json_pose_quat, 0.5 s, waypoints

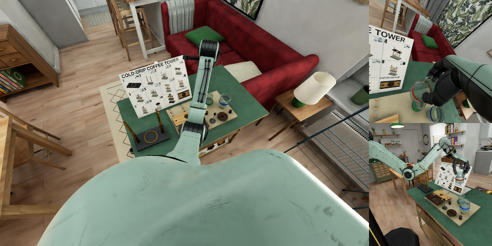R 547 -520 269, 1 -1 -100, 65 -76 1, 44, tips 19 24 148, 31 87 150, 8 87 150, -13 52 68. Camera 84 -41 833, 40 -30 -86, -60 -80 0
{"arm": {"position": [0.547, -0.520, 0.269], "rotation": [0.007, 0.938, 0.346, 0.003], "gripper": 0.044, "thumb": [0.019, 0.024, 0.148], "index": [0.031, 0.087, 0.150], "middle": [0.008, 0.087, 0.150], "ring": [-0.013, 0.052, 0.068]}}

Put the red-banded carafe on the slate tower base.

{"arm": {"position": [0.577, -0.322, 0.265], "rotation": [0.001, 0.883, 0.470, 0.000], "gripper": 0.029, "thumb": [0.020, 0.036, 0.147], "index": [0.030, 0.081, 0.149], "middle": [0.007, 0.082, 0.148]}}
